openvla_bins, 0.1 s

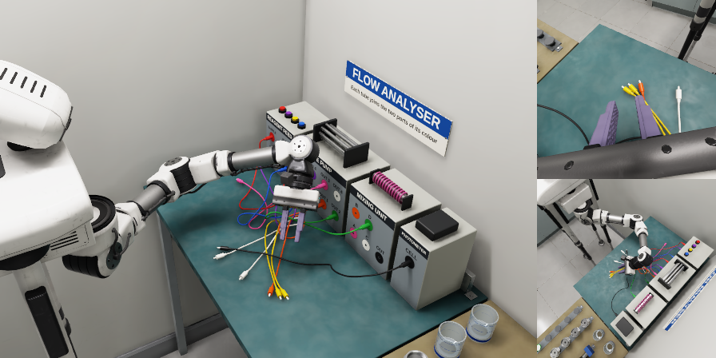R 54 143 1337, -16 98 -14, -97 -14 19, 26. Base. Camera 1028, 0 -81 -58

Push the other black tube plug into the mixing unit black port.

118 126 135 128 148 143 60 128 128 128
